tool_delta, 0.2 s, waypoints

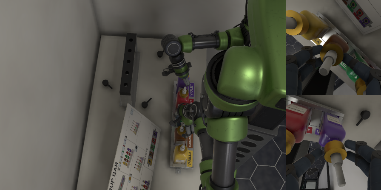R 172 1358 715, 23 96 19, -32 -10 94, 40, tips 0 -29 145, 12 28 147, -12 29 147. L 150 1361 458, -6 98 -21, -53 15 84, 29, tips 0 23 144, 12 -26 147, -12 -20 145. Base. Camera 1548, -1 91 41, 100 1 0

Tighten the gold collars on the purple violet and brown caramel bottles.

R500500500500500500492t500503500i500496500m500496500 L500500500501500500487t500501500i500499500m500499500 B500500500
